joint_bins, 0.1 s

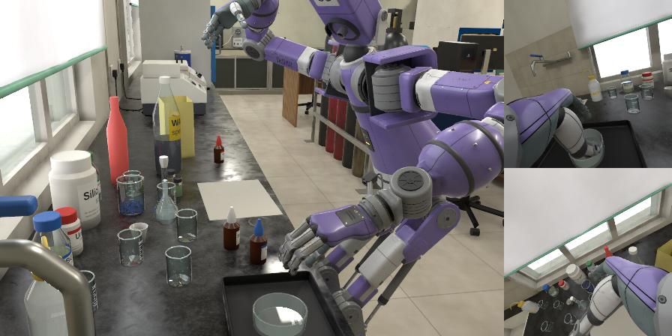R joints 133 45 -51 118 -93 92 -53, 460 -52 1266, 17 80 -57, 86 -41 -32, 96, tips 15 -12 123, 21 106 124, 4 106 125, -13 107 122. L joints 107 116 -107 107 19 5 90, 391 542 905, 48 -20 -85, -84 -39 -38, 46, tips 15 -17 125, 21 -78 125, 4 -78 125, -13 -78 122. Torso joints 386. Camera 591 1204 1302, -16 -93 -32, -99 16 2

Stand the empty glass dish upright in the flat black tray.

128 128 128 128 128 128 128 255 128 128 128 128 128 128 128 128 128 128 128 128 115 137 143 139 130 127 132 166 128 128 128 128 128 128 128 128 128 128 128 128 128
